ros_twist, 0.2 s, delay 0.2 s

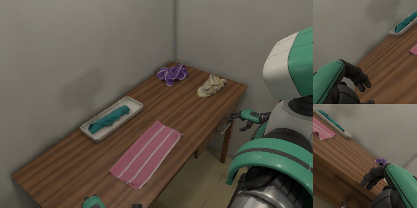R 257 -390 815, 47 -3 -88, 88 -4 47, 50, tips 15 14 124, 24 79 125, 6 79 125, -10 40 66, -22 39 60. L 507 363 877, 42 -10 -90, -87 23 -43, 22, tips 15 -28 124, 24 -66 125, 6 -66 126, -10 -40 66, -21 -39 60. Base. Camera 50 593 1708, 46 -63 -62, -82 -56 -4

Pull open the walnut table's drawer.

right_twist: {linear: {x: -0.002, y: -0.019, z: 0.005}, angular: {x: 0.01, y: -0.04, z: 0.00}}
right_gripper: {position: 0.037}
right_thumb: {thumb_x: 0.000, thumb_y: 0.000, thumb_z: 0.000}
right_index: {index_x: 0.000, index_y: -0.007, index_z: 0.000}
right_middle: {middle_x: 0.000, middle_y: -0.007, middle_z: 0.000}
right_ring: {ring_x: 0.000, ring_y: 0.000, ring_z: 0.000}
right_little: {little_x: 0.000, little_y: 0.000, little_z: 0.000}
left_twist: {linear: {x: 0.015, y: -0.061, z: 0.026}, angular: {x: 0.03, y: 0.06, z: -0.19}}
left_gripper: {position: 0.022}
left_thumb: {thumb_x: 0.000, thumb_y: 0.000, thumb_z: 0.000}
left_index: {index_x: 0.000, index_y: 0.000, index_z: 0.000}
left_middle: {middle_x: 0.000, middle_y: 0.000, middle_z: 0.000}
left_ring: {ring_x: 0.000, ring_y: 0.000, ring_z: 0.000}
left_little: {little_x: 0.000, little_y: 0.000, little_z: 0.000}
cmd_vel: {linear: {x: 0.000, y: 0.000}, angular: {z: 0.00}}
